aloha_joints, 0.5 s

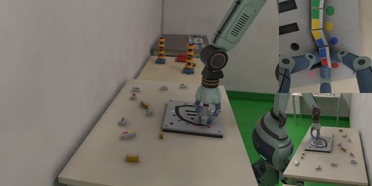R joints 1 5 139 -5 28 -119, 279 -17 35, -2 -5 -100, -53 85 -3, 13, tips 0 -15 145, 13 7 146, -11 7 145. Torso joints 231. Base. Camera 574 731 484, -5 -91 -40, -100 5 0
[0.018, 0.079, 2.424, -0.090, 0.490, -2.071, 0.09, 0.000, -0.015, 0.145, 0.013, 0.007, 0.146, -0.011, 0.007, 0.145, 0.231, 0.000, 0.000, 0.000]

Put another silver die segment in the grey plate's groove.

[0.018, 0.087, 2.427, -0.092, 0.480, -2.068, 0.00, 0.001, -0.007, 0.141, 0.000, -0.003, 0.138, -0.004, 0.003, 0.142, 0.231, 0.000, 0.000, 0.000]
